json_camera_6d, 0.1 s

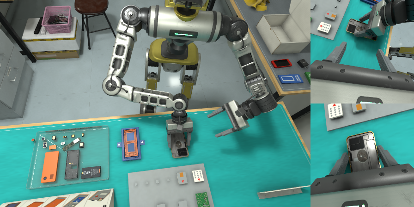R 109 186 839, 4 92 40, -99 9 -11, 77. L 251 92 771, -72 46 51, -23 -86 45, 80. Base. Camera 840, 6 -48 -88
{"right": {"position": [0.109, 0.186, 0.839], "rotation": [0.141, 0.388, -0.911, -0.989, 0.092, -0.114], "gripper": 0.077}, "left": {"position": [0.251, 0.092, 0.771], "rotation": [-0.652, -0.211, -0.729, -0.228, -0.862, 0.453], "gripper": 0.080}, "base": [0.000, 0.000, 0.000]}

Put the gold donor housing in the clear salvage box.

{"right": {"position": [0.110, 0.179, 0.827], "rotation": [0.141, 0.388, -0.911, -0.989, 0.093, -0.114], "gripper": 0.067}, "left": {"position": [0.251, 0.092, 0.771], "rotation": [-0.652, -0.211, -0.729, -0.228, -0.862, 0.453], "gripper": 0.080}, "base": [0.000, 0.000, 0.000]}
